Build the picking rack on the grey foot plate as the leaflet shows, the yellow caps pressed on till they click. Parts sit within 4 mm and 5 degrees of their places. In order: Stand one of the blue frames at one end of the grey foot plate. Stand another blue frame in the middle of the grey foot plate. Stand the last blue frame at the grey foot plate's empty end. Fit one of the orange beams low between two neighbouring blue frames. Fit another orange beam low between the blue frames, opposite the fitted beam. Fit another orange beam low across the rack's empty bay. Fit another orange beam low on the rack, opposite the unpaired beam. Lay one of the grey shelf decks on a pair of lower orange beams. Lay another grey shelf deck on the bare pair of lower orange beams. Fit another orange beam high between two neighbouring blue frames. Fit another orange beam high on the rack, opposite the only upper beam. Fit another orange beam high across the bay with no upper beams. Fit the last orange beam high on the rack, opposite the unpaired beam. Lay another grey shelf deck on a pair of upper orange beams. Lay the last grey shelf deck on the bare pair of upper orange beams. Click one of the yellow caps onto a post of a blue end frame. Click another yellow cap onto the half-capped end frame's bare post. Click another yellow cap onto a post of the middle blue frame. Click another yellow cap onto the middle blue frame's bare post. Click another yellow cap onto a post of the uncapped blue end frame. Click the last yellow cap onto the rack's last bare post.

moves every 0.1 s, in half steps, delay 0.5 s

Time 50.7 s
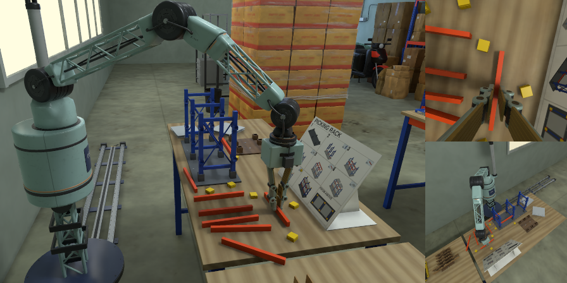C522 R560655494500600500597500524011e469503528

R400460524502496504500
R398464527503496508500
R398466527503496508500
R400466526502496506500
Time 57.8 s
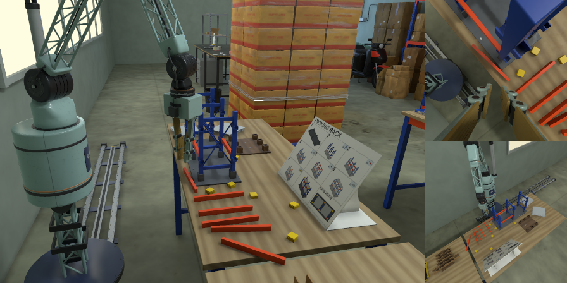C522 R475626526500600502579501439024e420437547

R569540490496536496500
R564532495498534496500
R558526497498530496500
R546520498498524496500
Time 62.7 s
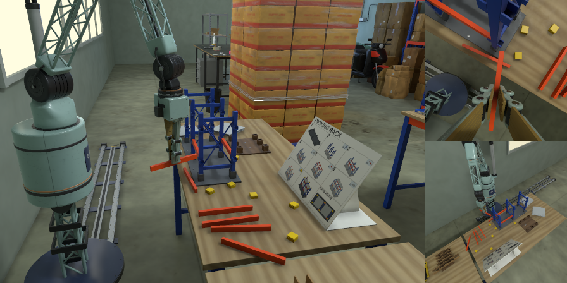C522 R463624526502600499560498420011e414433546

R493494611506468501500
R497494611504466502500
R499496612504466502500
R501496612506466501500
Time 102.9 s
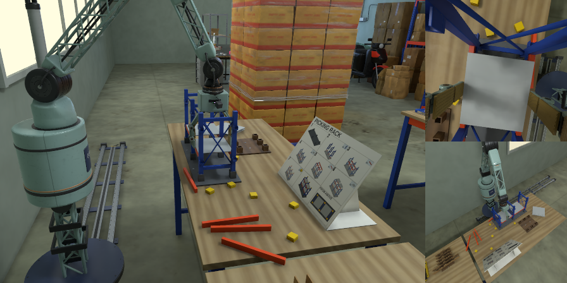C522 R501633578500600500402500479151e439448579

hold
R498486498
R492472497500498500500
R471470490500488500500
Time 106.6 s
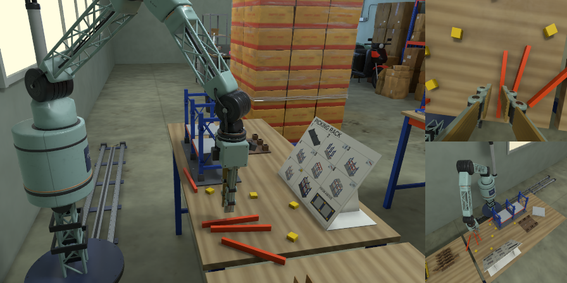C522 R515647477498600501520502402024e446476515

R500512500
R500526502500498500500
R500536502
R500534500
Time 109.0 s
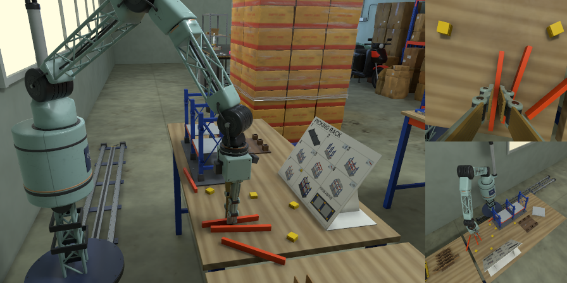C522 R518656474500600500523500403011e450482512

R434452552502460506500
R436456552502462506500
R436458551502462504500
R436458553502460504500
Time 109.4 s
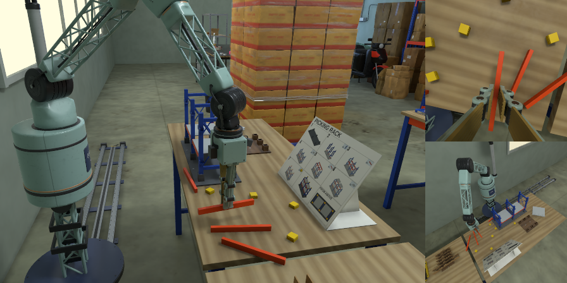C522 R512642479502600499534499406011e442470517

R438458555502460504500
R441458557502460506500
R441458559502462506500
R443458567502462504500
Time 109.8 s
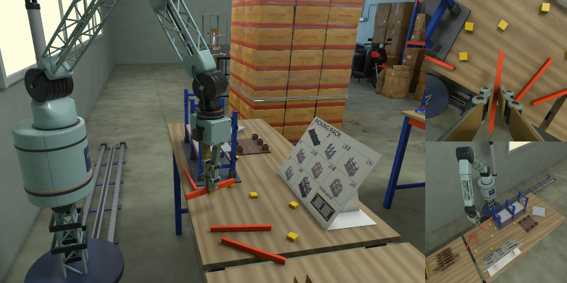C522 R499632489502600499559498420011e433455525

R448456575502460504500
R457454586502462504500
R468452593502464506500
R478454600502466506500
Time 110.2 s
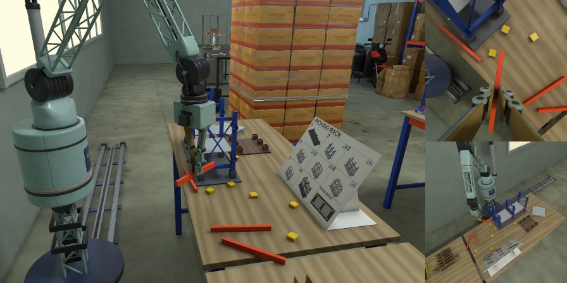C522 R486623501502600499580498440011e422443533

R489458605504468504500
R495460609504470504500
R501460608504472502500
R507462608504472502500
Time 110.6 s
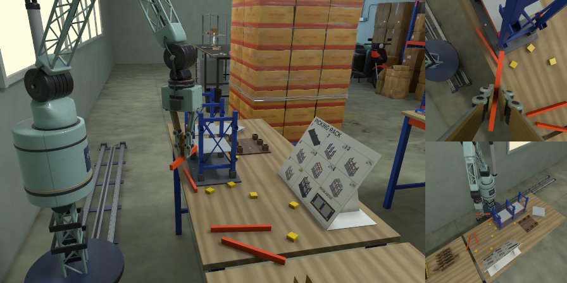C522 R475614517502600498594497465011e412432545

R511464603506472501500
R514468595506474501500
R515472583506478501500
R516478567506482501500
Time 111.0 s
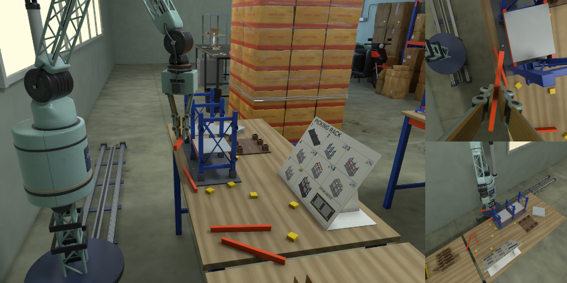C522 R471604538501600498599499489011e404424559

R514482551504486502500
R513488533504490500500
R508494521504494500500
R503498510
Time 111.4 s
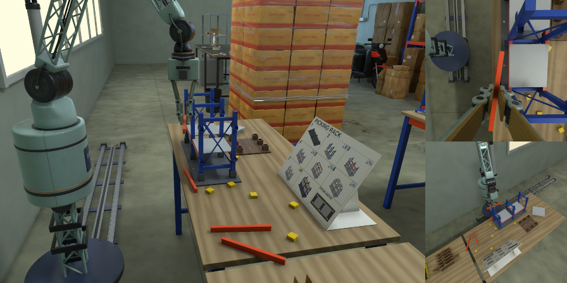C522 R473597560500600498600500509011e399421571

R502500504
hold
hold
R510500503
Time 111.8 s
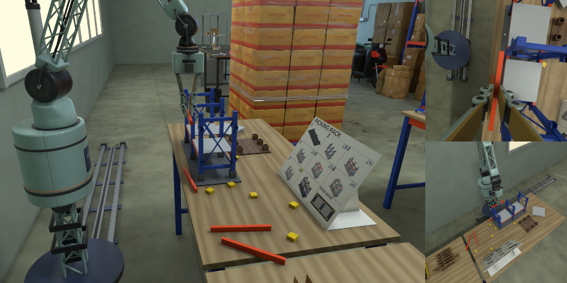C522 R476593571500600499598500520011e397420577

R518502504
R525502506
R527502506
R525502506
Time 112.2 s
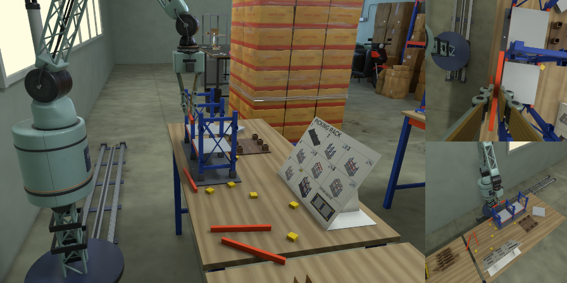C522 R476592572500600500598500521011e397420577

R520506504
R512512503
R504518502
R500518500
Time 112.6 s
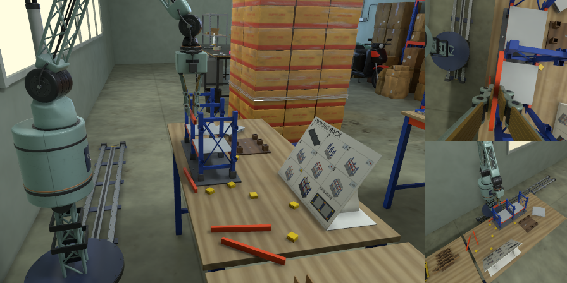C522 R479593573500600500598500521011e400421577

R500514498500500498500
R500508500
hold
R500500500
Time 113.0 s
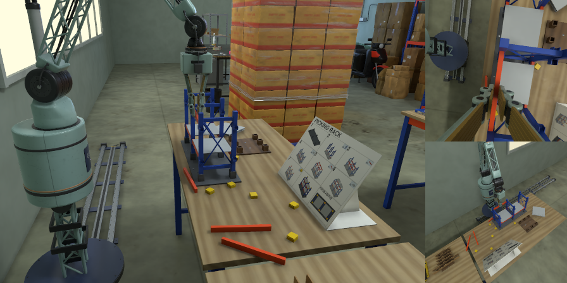C522 R484594574499600500598501521011e404423577

hold
R500502500500500500513
hold
hold
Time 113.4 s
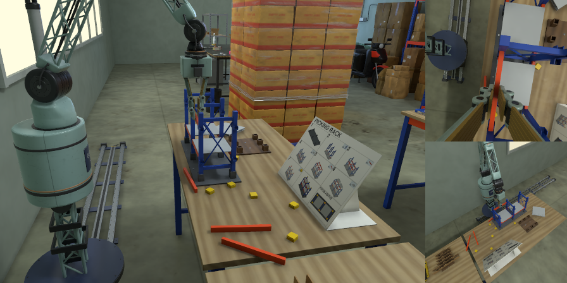C522 R484597574500600500598500521011e406424577

hold
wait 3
R500500500
hold
hold
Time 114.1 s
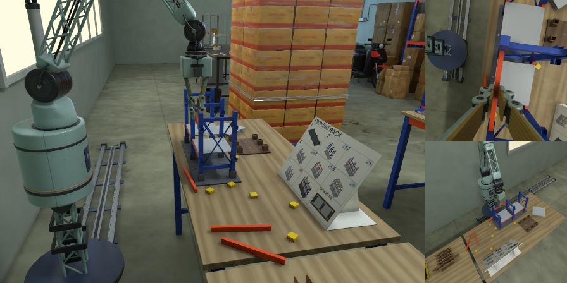C522 R484597574500600500598500521011e406424577

hold
R500486500
R502468498
R507444483500506500500
R515432465500516500500
R523432442500526502500
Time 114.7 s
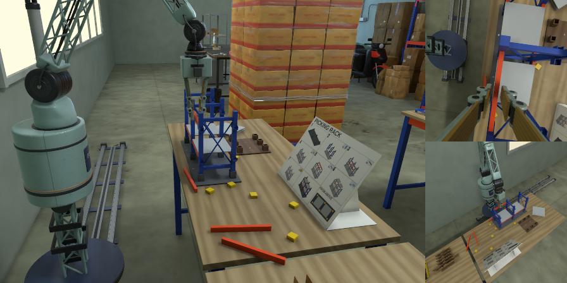C522 R484597574500600500598500521024e406424577

R534438425500534502500
R541452414500538502500
R543466412498540500500
R547486410498540500500
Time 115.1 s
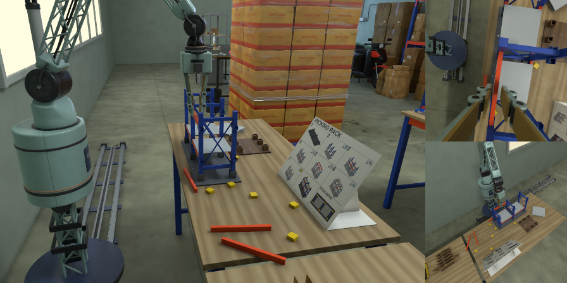C522 R484591573501600500598499519024e401422577

R547502410498540500500
R545520410498538500500
R541534412496538500500
R537552413496538498500
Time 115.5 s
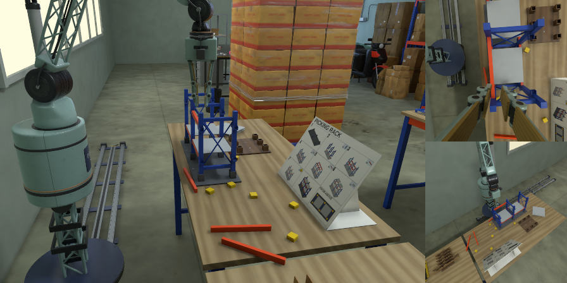C522 R491577559500600501600500497024e398420571

R535564413496540498500
R531572413496538498500
R531576417496536498500
R527580417496536496500
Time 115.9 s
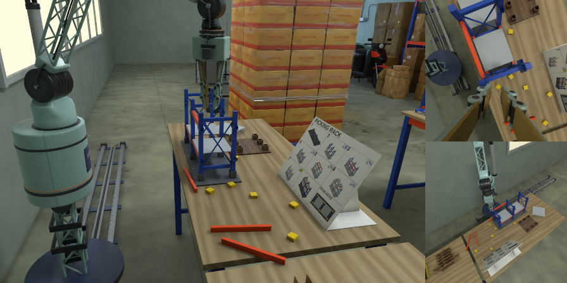C522 R500577540500600502595501468024e406425562

R525580420496536496500
R525580420496536496500
R526582422496536496500
R524582422496536496500
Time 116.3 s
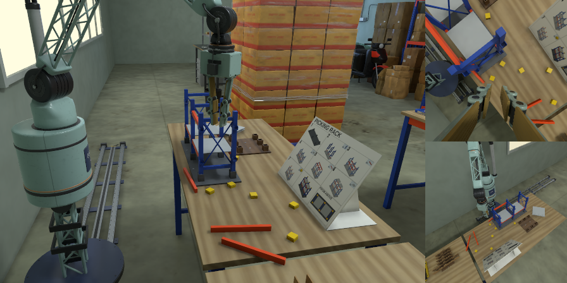C522 R507589522499600502582502443024e418435551

R524582422496534496500
R524584422496534498500
R524584424498534498500
R524584424498534496500
